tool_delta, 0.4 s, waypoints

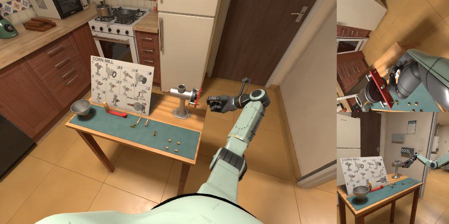R 209 599 605, -97 11 23, 20 90 39, 4, tips 22 39 129, 25 71 131, 8 53 76, -13 51 68. Base. Head 31 49. Camera 739, 0 75 66, 100 0 0

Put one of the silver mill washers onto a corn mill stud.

R549496505508514511496t501507497i501494497m500500500r500500500 B500500500 E499500
